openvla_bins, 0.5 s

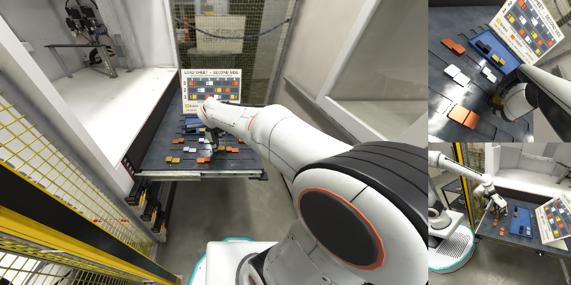R 5 18 748, 13 78 61, 0 -62 79, 24, tips 22 44 176, 33 89 178, 10 89 178, -15 61 80, -31 60 72. Base. Head 0 42. Camera 562, 0 -74 -67

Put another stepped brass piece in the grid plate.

126 132 134 130 127 129 17 127 126 129 128 129 128 128 128 128 128 128 128 128 128 128 128 128 128 128 128
